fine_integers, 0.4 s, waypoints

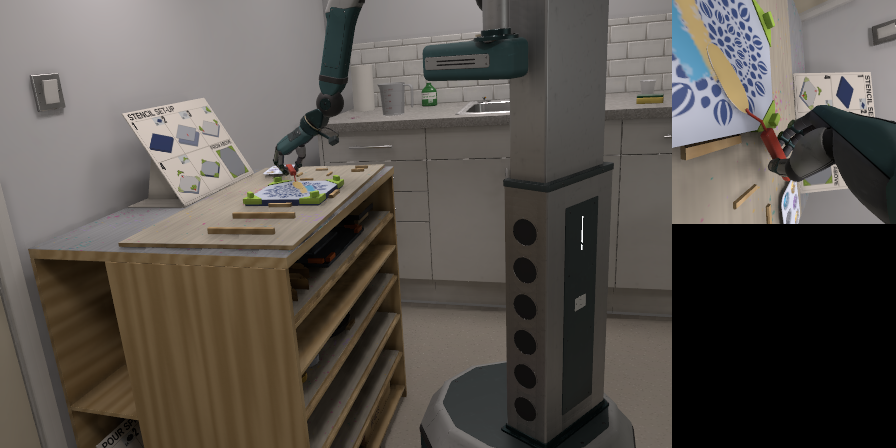R 580 299 908, 49 -21 -85, 40 92 0, 13, tips 15 32 125, 24 60 125, 6 59 125. Base. Camera -869 1216 1227, 77 -57 -28, -61 -79 -9
58017,29902,90849,5219,25332,-1563,1268,1477,3184,12465,2406,6015,12478,622,5889,12513,0,0,0

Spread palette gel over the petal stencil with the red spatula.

53675,33768,90849,3990,25543,-1221,0,1525,5126,11768,2313,5411,12276,555,4662,11941,-7,1,1
